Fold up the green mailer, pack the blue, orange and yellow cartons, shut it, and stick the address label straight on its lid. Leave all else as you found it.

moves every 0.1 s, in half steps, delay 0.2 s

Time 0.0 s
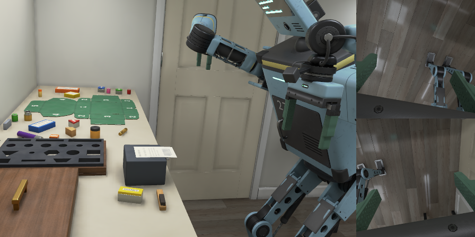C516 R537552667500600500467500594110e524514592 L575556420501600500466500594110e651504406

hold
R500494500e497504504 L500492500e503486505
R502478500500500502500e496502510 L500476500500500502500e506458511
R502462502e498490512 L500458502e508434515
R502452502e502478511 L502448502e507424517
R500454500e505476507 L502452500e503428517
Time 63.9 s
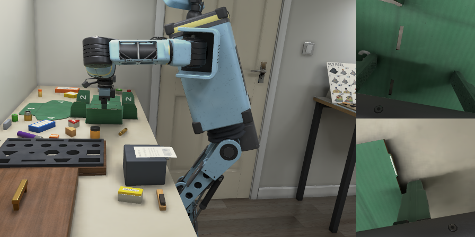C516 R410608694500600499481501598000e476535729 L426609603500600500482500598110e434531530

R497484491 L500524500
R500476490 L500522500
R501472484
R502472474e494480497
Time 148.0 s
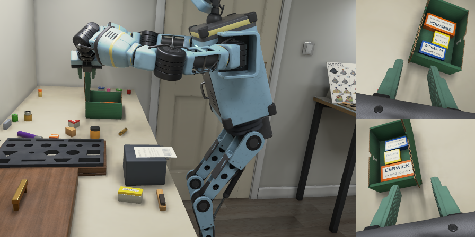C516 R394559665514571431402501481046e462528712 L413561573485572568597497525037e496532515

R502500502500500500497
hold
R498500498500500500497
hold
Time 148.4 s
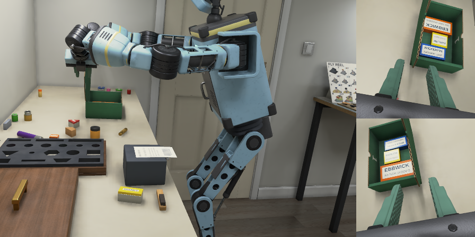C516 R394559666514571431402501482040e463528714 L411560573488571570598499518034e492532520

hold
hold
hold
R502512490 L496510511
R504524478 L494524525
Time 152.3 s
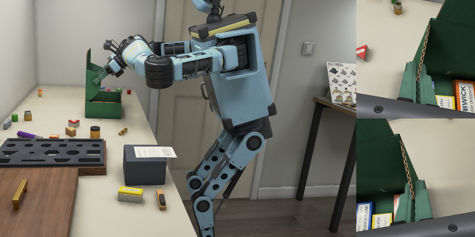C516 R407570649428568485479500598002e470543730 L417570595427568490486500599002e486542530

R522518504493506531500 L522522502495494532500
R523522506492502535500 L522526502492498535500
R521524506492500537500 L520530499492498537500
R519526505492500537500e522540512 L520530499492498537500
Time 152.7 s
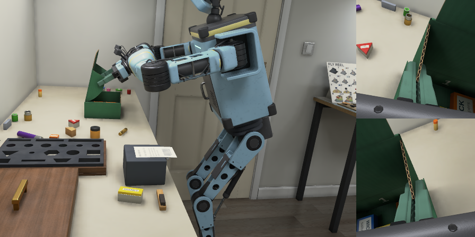C516 R412572648415552493494502600002e470550727 L421572597417552477472497596002e485548535

R517524505494500534500e519534509 L518530499492498533500
R513522504495498530500e519532507 L514528498493500529500
R511518506500494526500e518522513 L511524496490504525500
R507514507505488521500 L507520493487508518500
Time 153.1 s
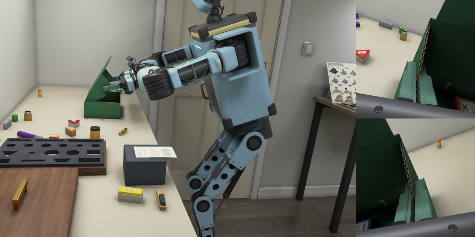C516 R416577649403524491492505600002e475559731 L426577598406524476474493596002e487555535

R503508507508486512500 L504514490485512508500
R501502506510486504500 L502508488486512500500e506482477
R499500504506490501500 L500506490490506498500
hold
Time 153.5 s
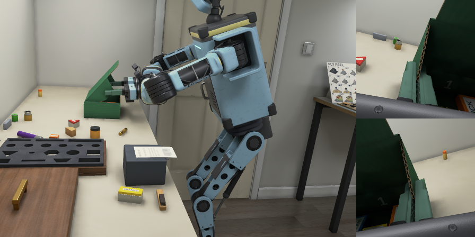C516 R418581650402508483483500599002e479561735 L428581598402508483482498598002e490557533

hold
hold
L490504496498498498519
L488504498498500498500
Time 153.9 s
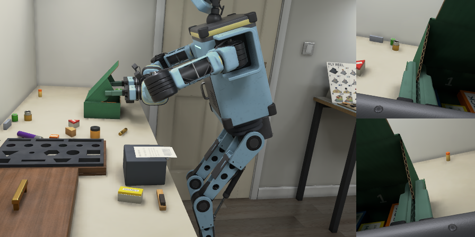C516 R418581651402508479479497598002e479560737 L428581597401508486486502599002e490555531

L516500503
R500500500500500500500 L550494504498500500500e505506497
L561486500492512501500e510488475
L549474488483526503505
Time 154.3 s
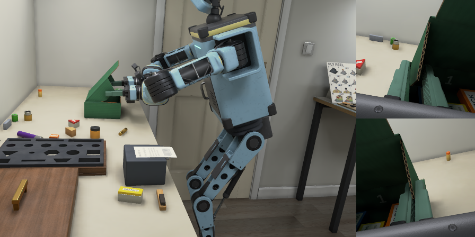C516 R418581651403509479479497598002e479560737 L430581598401509487487503599021e490555531

L526466476473540504500
L509460469465550502500e557410400
L503458472463554502500e574400401
L502458478465556502505e583408415
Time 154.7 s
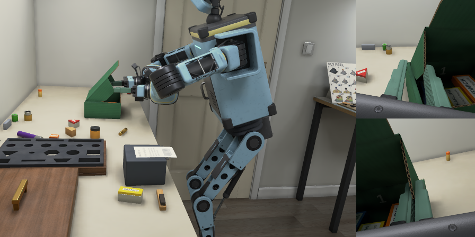C516 R418581651403509479479497598002e479560737 L439575594401507509510518598026e495548520

L500458490465556502500e578420436
L500458502463554502500e564434458
L500454514463554502500e547434473
L500454522463556502504e528436489
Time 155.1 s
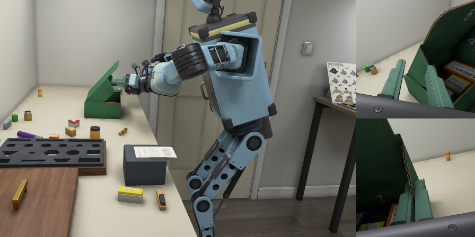C516 R418581651403509479479497598002e479560737 L439566591412512546547543577031e512528501

L498456524465556502500e510438502
L498458526465554500500e496444511
L494470534469546501500
L489482539478534500500
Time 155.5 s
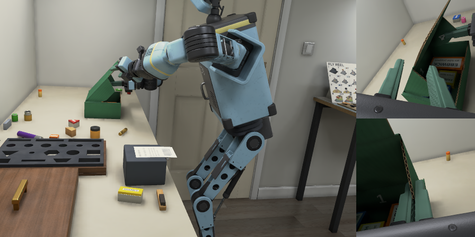C516 R418581651403509479479497598002e479560737 L439556595437527573570561538035e519514498

L483504542488520500500
L476514545
L477520539
L483514530500498500465
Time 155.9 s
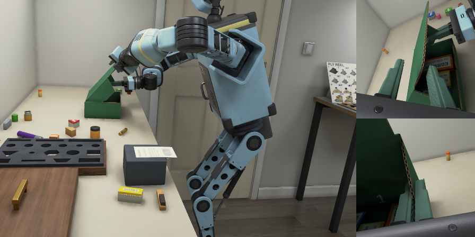C516 R418581651403509479479497598002e479560737 L436553603454538580575565513035e512508504

L491508517
hold
hold
hold
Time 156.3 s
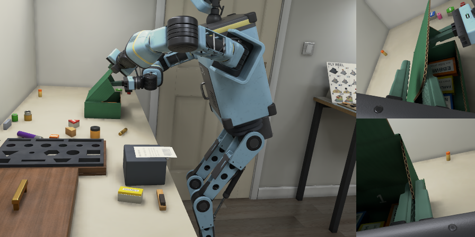C516 R418581651403509479479497598002e479560737 L433556609453538580575565513011e505509509

hold
hold
hold
L500498498500498510500
L502500498498498522500
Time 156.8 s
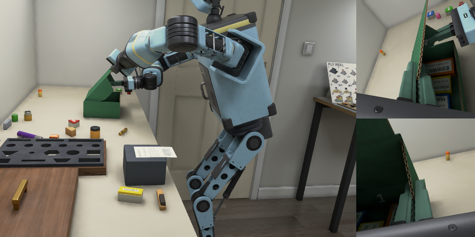C516 R418581651403509480479497598002e479560737 L433557609454539580576564512002e504508509

L504504499496498534500
L506508499495498544500
L506512499493498556500
L504514499489498563500e501550492
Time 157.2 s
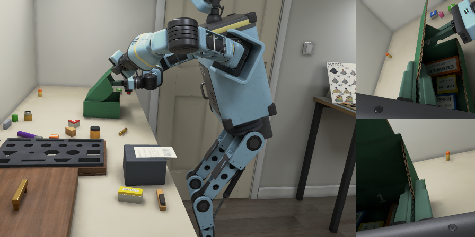C516 R418580651403509480479497598002e479560737 L434557609449534579566574511002e505511508

L504518499489498567500e496552499
L502518498488496569500
L498520498488496569500
L496520499488496569500e488556512
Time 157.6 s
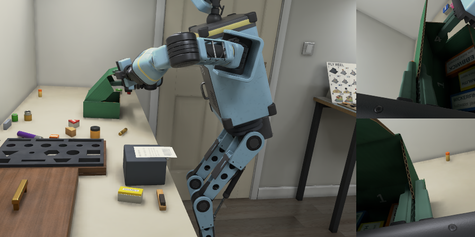C516 R418580651402509480479496598002e479560737 L436560609439514578528596504002e506522506

L494520497489496567500e483546519
L492518497489496565500e480538523
L492516499491496555500
L492512499493496543500
